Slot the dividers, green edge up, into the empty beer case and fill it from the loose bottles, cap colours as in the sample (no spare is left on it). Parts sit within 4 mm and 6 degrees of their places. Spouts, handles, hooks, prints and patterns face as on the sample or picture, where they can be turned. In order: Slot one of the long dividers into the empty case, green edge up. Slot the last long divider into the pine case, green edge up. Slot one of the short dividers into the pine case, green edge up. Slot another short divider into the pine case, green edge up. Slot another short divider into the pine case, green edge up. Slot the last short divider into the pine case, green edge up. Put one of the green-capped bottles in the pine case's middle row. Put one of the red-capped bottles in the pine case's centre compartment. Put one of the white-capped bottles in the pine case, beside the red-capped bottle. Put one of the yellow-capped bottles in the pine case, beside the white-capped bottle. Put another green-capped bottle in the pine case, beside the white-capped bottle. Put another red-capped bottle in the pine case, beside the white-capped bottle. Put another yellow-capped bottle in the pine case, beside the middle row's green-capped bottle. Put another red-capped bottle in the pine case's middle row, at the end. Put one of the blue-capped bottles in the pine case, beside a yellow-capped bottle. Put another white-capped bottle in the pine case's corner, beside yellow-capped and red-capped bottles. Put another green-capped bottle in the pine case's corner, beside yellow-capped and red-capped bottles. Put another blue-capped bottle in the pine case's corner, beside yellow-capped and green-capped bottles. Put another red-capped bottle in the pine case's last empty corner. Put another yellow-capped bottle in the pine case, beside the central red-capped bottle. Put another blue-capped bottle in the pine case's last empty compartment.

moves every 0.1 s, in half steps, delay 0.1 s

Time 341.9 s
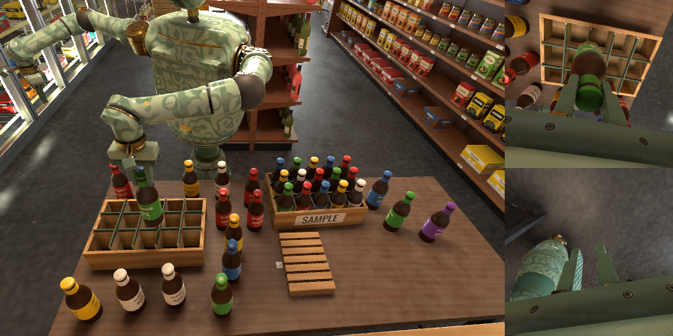C541 R275660527501600501429500571020e327585574 L427638386501600499400501495029e495574408

L407510534502466501500
L422508528500472500500
L444504520500480500500
L471498511500490500500
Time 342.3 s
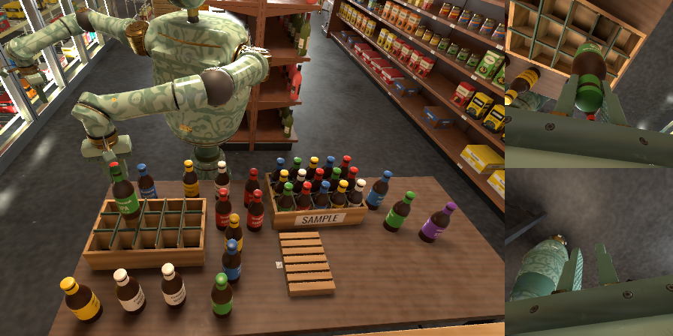C541 R275660527501600501429500571020e327585574 L405641393501600499405501469029e473576414

L495496503499496502500
hold
hold
hold
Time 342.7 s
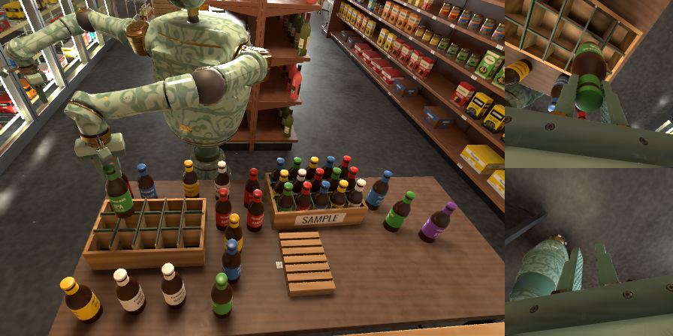C541 R275660527501600501429500571020e327585574 L403641394500600499406500466029e472576414

hold
L500518500
L500544500
L500564500501500498500
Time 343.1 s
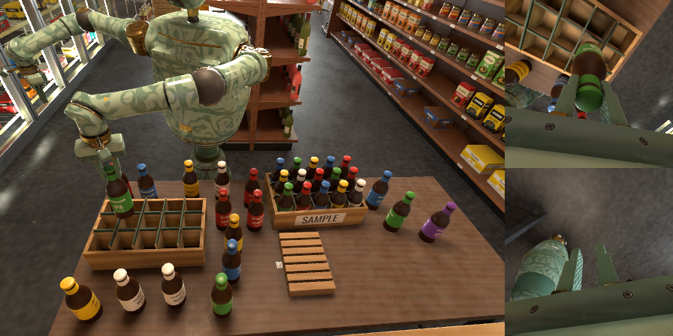C541 R275660527501600501429500571020e327585574 L403643394500600499406500466029e472577414

L500574500
L502580501
L503582502
L503582502
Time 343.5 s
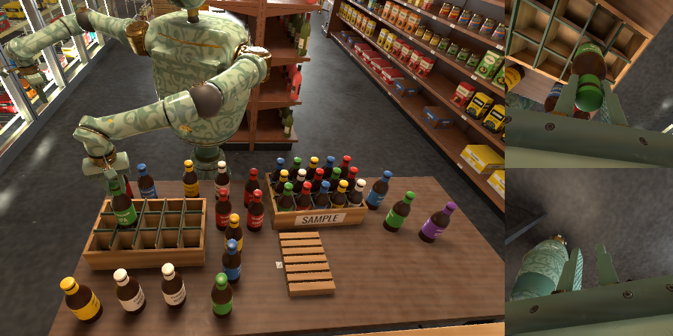C541 R275660527501600501429500571020e327585574 L403660394501600499406500466029e470587414

L503578502
L503558502
L500538503e488522509
L500520503e491510505
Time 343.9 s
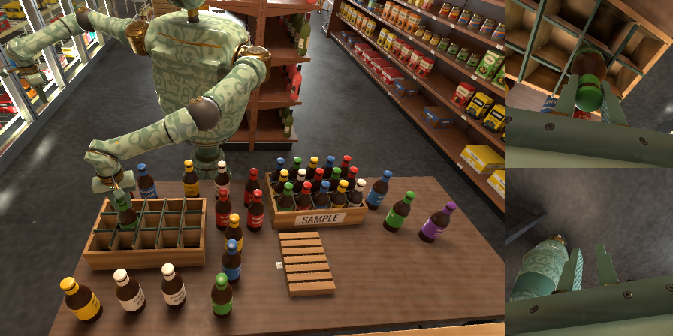C541 R275660527501600501429500571020e327585574 L403676394501600499406500466029e468598416

L502510501500500500523e498504503
hold
hold
hold
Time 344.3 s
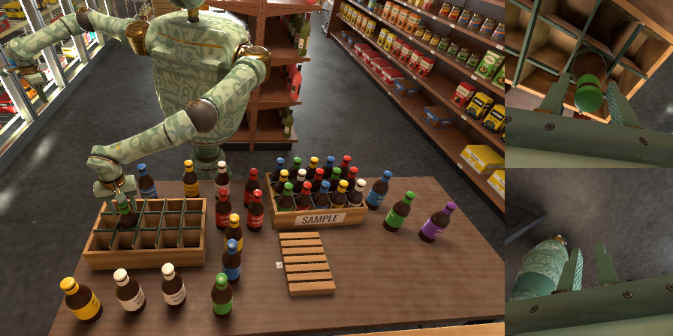C541 R275660527501600501429500571020e327585574 L403680394501600499406500466052e467599417

hold
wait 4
L503500500
hold
hold
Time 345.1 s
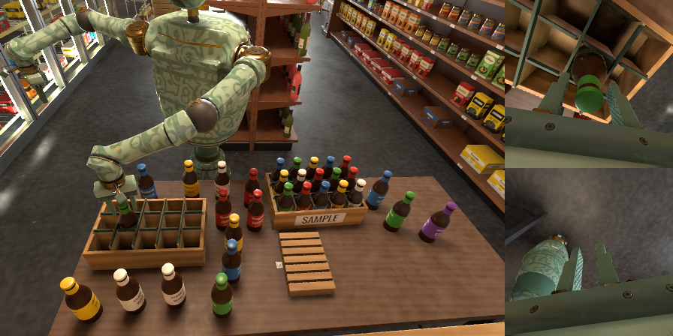C541 R275660527501600501429500571020e327585574 L403680394501600499406500466052e467599416

hold
L500474500
L504446501500502500500
L525430507500506500500
L549432515500510500500
